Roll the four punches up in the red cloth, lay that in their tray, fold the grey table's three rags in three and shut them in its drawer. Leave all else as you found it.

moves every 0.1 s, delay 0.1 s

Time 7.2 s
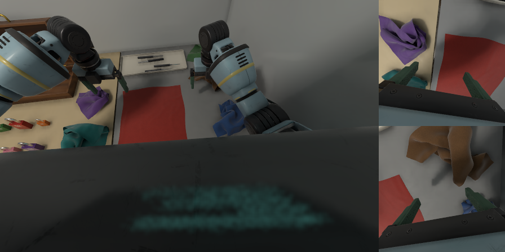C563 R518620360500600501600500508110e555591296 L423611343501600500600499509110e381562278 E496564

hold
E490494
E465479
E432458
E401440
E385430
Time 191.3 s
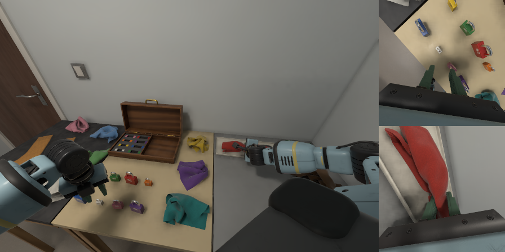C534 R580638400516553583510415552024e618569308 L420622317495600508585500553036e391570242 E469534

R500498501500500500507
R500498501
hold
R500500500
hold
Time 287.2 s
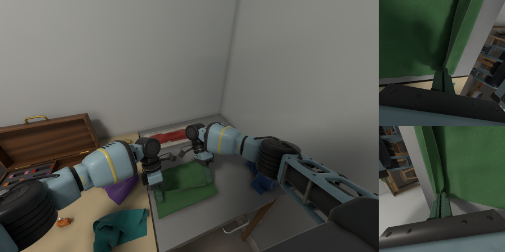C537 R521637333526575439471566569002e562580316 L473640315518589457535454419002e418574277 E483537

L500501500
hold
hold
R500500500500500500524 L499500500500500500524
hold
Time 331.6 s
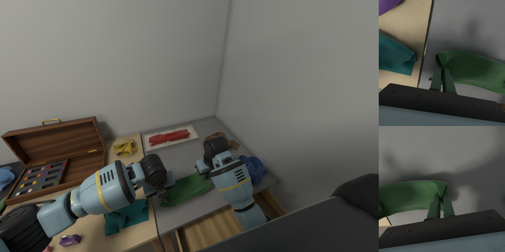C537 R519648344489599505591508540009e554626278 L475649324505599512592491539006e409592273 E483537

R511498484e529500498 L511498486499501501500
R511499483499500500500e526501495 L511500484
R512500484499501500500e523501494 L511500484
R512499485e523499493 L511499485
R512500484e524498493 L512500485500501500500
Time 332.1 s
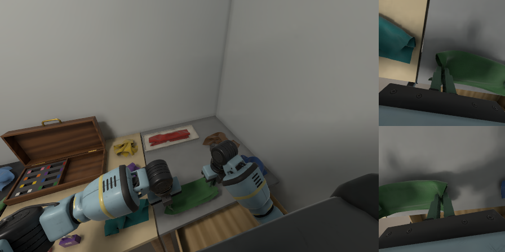C537 R525646335489599505592508539009e570626277 L481647316504599511592492539006e410593272 E483537

R511499485e525497495 L511500486
R510501486e525496496 L510501487
R508500490500501500500e520495498 L507500490
R505500494e514496500 L504500494
R502500497e508497501 L502501497
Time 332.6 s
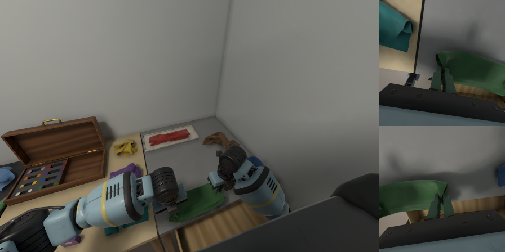C537 R530646329489599505592508538009e583624275 L485647310504599512592492538006e412595272 E483537

hold
hold
hold
hold
hold
R502501499e505498501 L501500499
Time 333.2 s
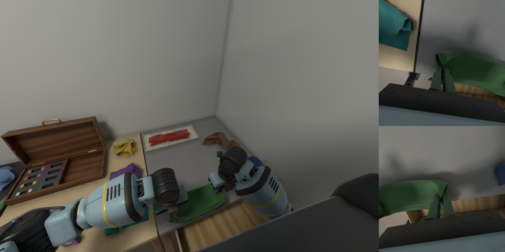C537 R530646328489599505592509538009e585624275 L486647310504599511592492538006e412595272 E483537

R504501497e511496501 L503500497
R510501493e519494499 L509501493500501500500
R515501489e526491496 L514501490
R518502486e531488493 L518502487
R519502485e533485493 L519501486
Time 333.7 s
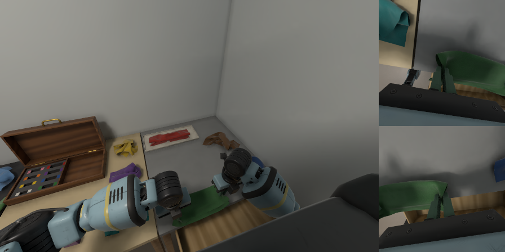C537 R534646325489599505592508538009e593621274 L489648307504599511592492537006e415596272 E483537

R521503484e534483492 L519502485500501499500
R521502484499501500500e534481491 L520503485
R520501485e532479491 L519502486500501500500
R520503485e528481488 L519502486
R519507485 L518507486
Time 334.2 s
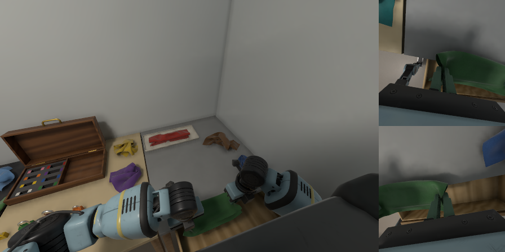C537 R545647317489599505592509537009e611612270 L500648299505599512593491536006e422599273 E483537

R517509486 L517510486
R516512487 L515512487
R515515488 L514515488
R512518489 L512518489
R509520492 L509520492e507506496
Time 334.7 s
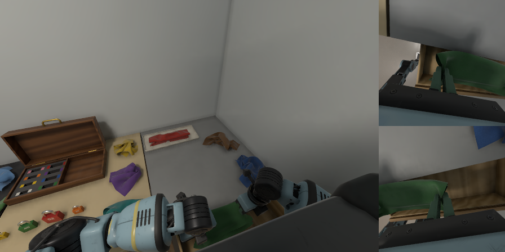C537 R554653310489599505592509538009e621605260 L509654292505599511593491536006e429603271 E483537

R506522495 L505522495
R503524498 L502524498
R501525499 L500525500
R500525499 L500525500
R499523499 L500523500
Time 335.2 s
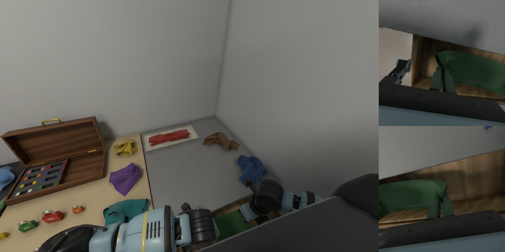C537 R556665308489599504592509538009e621606255 L511666290505599511593491536006e432607267 E483537

R500520500 L500520500
R500514500 L500514500
R500508500 L500508500
hold
hold
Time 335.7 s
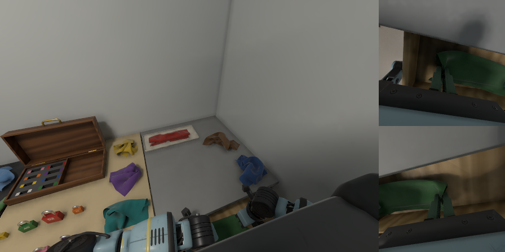C537 R556674307489599504592509538009e619609253 L511675290505599511593491536006e434610265 E483537

R500500500
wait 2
R500502500 L500502500
R500504500 L500505500
R500506500 L500506500
R500506500 L500505500
R500506500 L500505500e500499501
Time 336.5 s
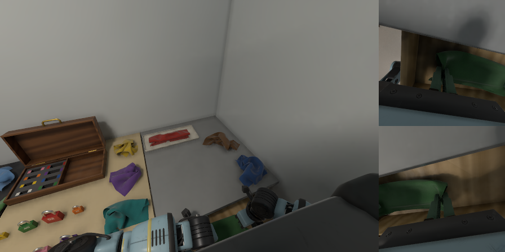C537 R556676307489599504592509538009e618609253 L511677290505599511593491536006e434611264 E483537

R500505500 L500506500
R500505500 L499506500
R500505500 L499506499
R500506500 L500505500
R500506500 L500505500
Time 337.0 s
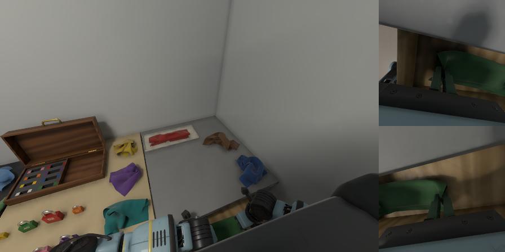C537 R556679307489599504592509538009e617610253 L511680290505599511593491536006e434611264 E483537

R500506500 L500506500
R500505500 L500506500
R500505500 L500505500
R500505500 L500505500
R500506500 L500506500
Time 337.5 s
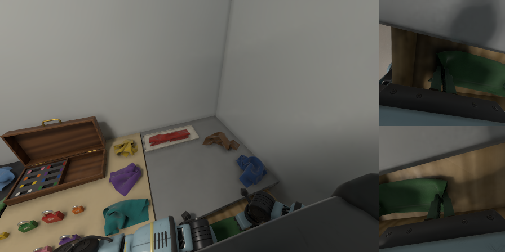C537 R556682307489599504592509538009e616611252 L511683290505599512593491536006e435612263 E483537

R500506500 L500506500
R500506500 L500505500
R500505500 L500505500
R500505500 L500506500
R500499500 L500499500
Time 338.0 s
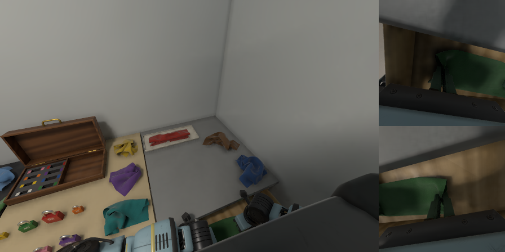C537 R556685307489599504592509538009e615612252 L511685290505599511593491536006e436612262 E483537

hold
L499499501
hold
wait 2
R500499500 L500499500
R500498500 L500498500
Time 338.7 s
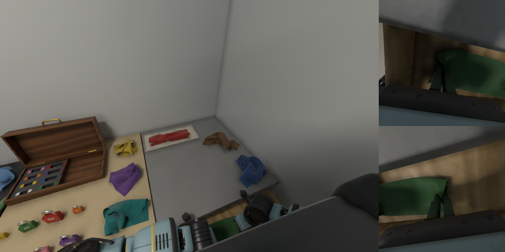C537 R556685307489599504592509538009e616612252 L511685290505599511593491536006e436613262 E483537

hold
L500499500
hold
hold
R501500501500500500533 L499500500500501500536
L498500499
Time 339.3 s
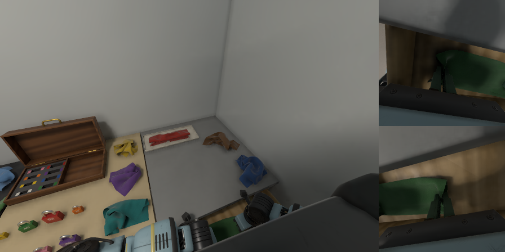C537 R556684307489599504592509538009e616612252 L511685290505599511593491536006e436612262 E483537

R503499501 L497499499
R504499502 L496499498
R506498502 L495499498
R506498502 L494499498
R506497502 L494497498
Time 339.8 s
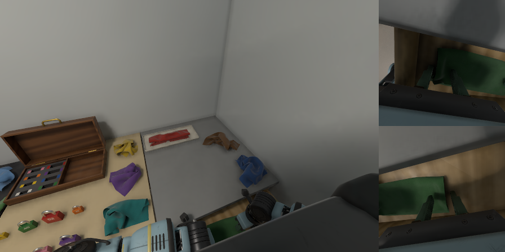C537 R558684308489599505592509538042e617611252 L509684289505599511593491535042e434612262 E483537

R505496502 L494495498
R505494502 L495494498
R504492502 L496492498
R503489501 L498489499
R501487500 L499487499
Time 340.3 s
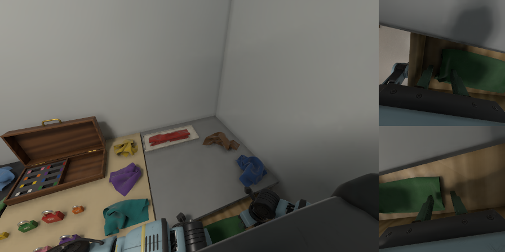C537 R561681309489599505592509538042e619608253 L507681288505599512593491535042e430612262 E483537

R500487500 L499487499
R501488500 L499488500
R501491500 L500491500
R500495500 L500495500
hold
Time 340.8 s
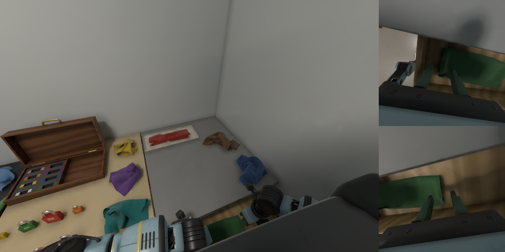C537 R561675309489599505592509538042e622606254 L506675288505599511593491535042e428611263 E483537

hold
hold
Re496505494
Re488514485
Re481520479
R499500500e478522478
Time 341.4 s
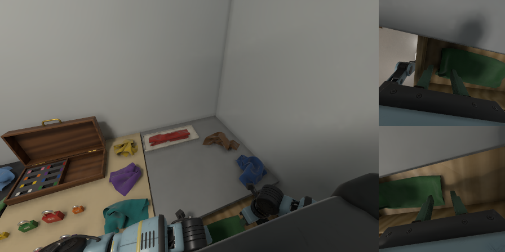C537 R561674309489599505592509538042e619608251 L506675288505599512593491535042e428611263 E483537

Re476521479
Re474520480
Re471519481 L500499501
R500501500500500500500e470518482
Re468517484
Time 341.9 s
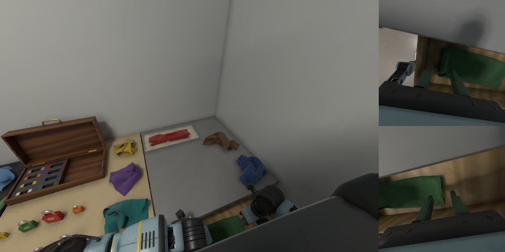C537 R561674310489599504592509538042e606619240 L506675288505599511593491535042e428610263 E483537

R500500500e467516486
R499499501e466514488
Re474510492
hold
hold
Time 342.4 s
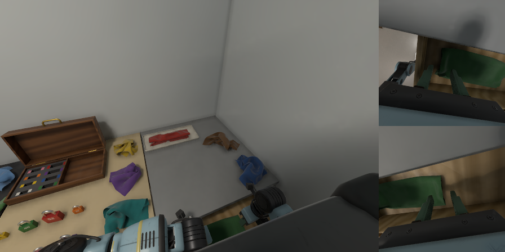C537 R561674309489599504592509537042e590627233 L506675288505599512593491535042e428610264 E483537

hold
hold
R500497500500500500494 L500497500500500500494e499496503
R500492500 L500492500500501500500
R500483500501500498500 L500482500500503500500
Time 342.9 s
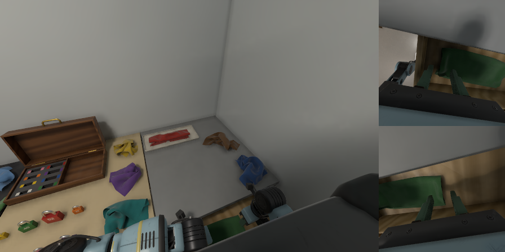C537 R561674309489599504592509537039e589627233 L506674288505599511593491535036e428610264 E483537

R500475500502500497500 L500475500499505500500
R500467500502500497500 L500468501500506500500
R501465501501500496500 L499465500500507501500
R501469503501499497500 L497467503501509501500e494484514
R501475505502499498500e508498514 L494472506502510500500e490483513
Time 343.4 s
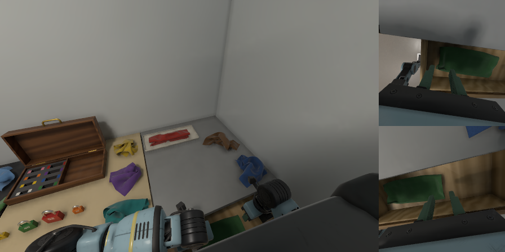C537 R561660310494600507593503537036e591627236 L506660288506599511596492526036e426605268 E483537

R502483508502499499500e513496514 L489478510504512499500
R503489510502499500500e513495514 L486483513505514499500
R504494512e512496512 L484487514506516498500
R504495512502499501500e510495512 L484488515506516498500
R503495513e510495511 L484488515507516498500
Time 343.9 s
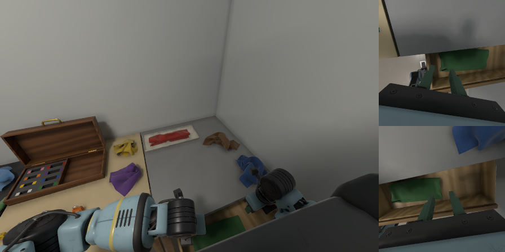C537 R563651314495599510592500539036e596625243 L500649293511598517599489502036e417597273 E483537

R503495512502499501500e510494511 L484488515507516498500
R503494512502499501500e511494511 L483487515507516498500
R504495512502500501500e511494510 L483488514506516498500
R504495513502500501500e510494511 L484488515506516498500
R503495512502499501500e510493511 L484487516507515498500
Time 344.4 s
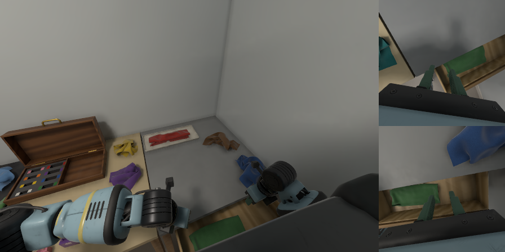C537 R564648320493599514591500540036e602622249 L491642301521595525595487470036e403588272 E483537

R503497511e509493510 L483488517508514498500
R503498511501499500500e509493509 L482487519510514498500
R503500511e509493509 L482487521511514497500
R502502510e508495508 L481488522511513496500
R502501510501500501500e505496507 L481487522511512496500
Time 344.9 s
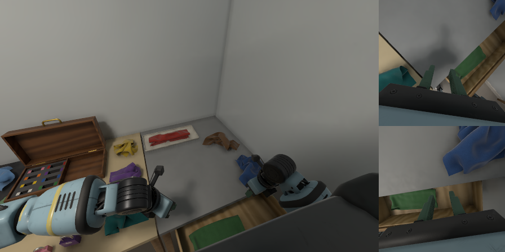C537 R566647327493598516591500542036e607618255 L482635312532589533582491444036e391580268 E483537

R502500510501499501500e502498506 L481487522512513496500
R502500510 L481487522512513497500
R502501510 L481487522511512497500
R502501510501500500500 L482487522511512496500
R502501510501499500500 L482488521512513496500
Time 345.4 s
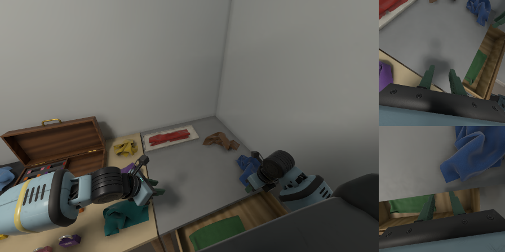C537 R567647332492598517590501543036e608617259 L472628323546578542567500426036e380573260 E483537

R502501510501499500500 L482487520512513496500
R502501510 L481487521512513497500
R502501510 L481487521511513497500
R503501509501499501500 L483487520511513497500
R502501509 L483487519511512497500
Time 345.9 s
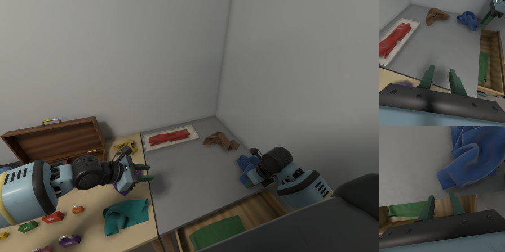C537 R568648337491598518590500543036e607616262 L461621335562565544548514413036e374568256 E483537

R502501508 L485489516510510497500
R501500506 L490492511507508497500
R501500503 L494496506505505498500
L498498502
hold
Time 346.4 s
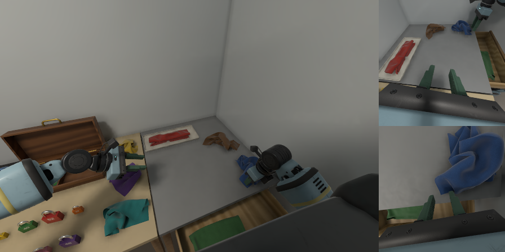C537 R569648341490598519590501544036e607616264 L455616342572555543535525410036e374573253 E483537

R500500500
hold
R500500501500500500497
R500501501500499500500
R500503501499498499500
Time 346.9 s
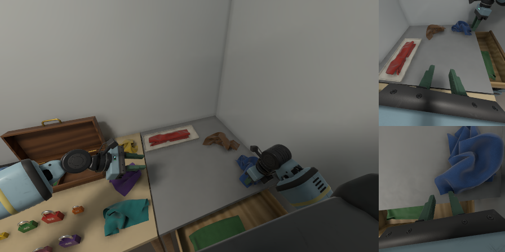C537 R569648341490598519590500544033e607616264 L454616342572555543535526410036e374573253 E483537

R500506501498496498500
R501509502497494498500
R501512503497493498500
R500514503497494498500
R500514502498495499500
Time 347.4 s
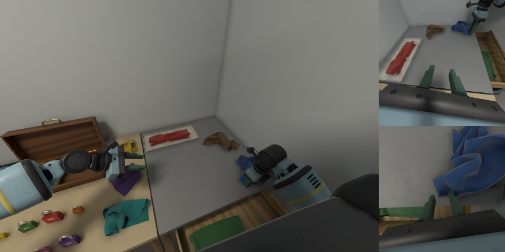C537 R569653342492599513585500553033e607615267 L454616342572555543535526410036e374573253 E483537

R500512501
R500509500
R500505500
R500502500500500500500
hold
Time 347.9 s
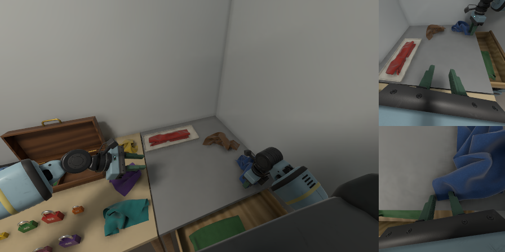C537 R569657343492599512583500555033e607615267 L454616342572555543535526410036e374573253 E483537

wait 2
R500501501
R499502501
R499503501
R500503500
R500504500
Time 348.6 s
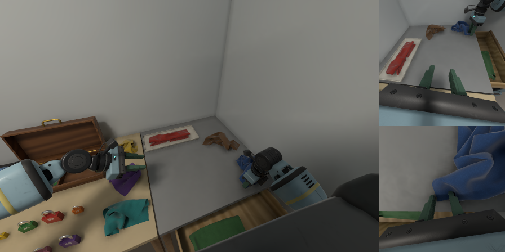C537 R569658343492599512583500555032e606615267 L454616342572555543535526410036e374573253 E483537

hold
R500503499
hold
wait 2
R500503500499500500497
R501503500
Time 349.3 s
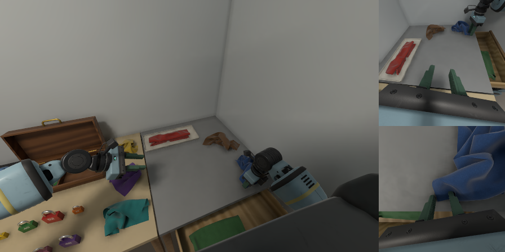C537 R569658343493599512583499555033e606615267 L454616342572555543535526410036e374573253 E483537

R501503500500500500497 L500500501
R501503500
R501503500499500501497
R502503501
R501503500500500500497
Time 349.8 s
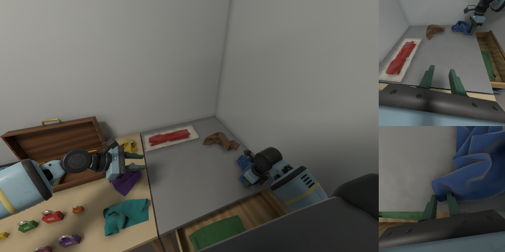C537 R570658343493599512583500555024e607615268 L454616342572555543535526410036e374573253 E483537

R502504500500500500500
R501503500499500500497
R502503501
R501503500500500500497
R501503500
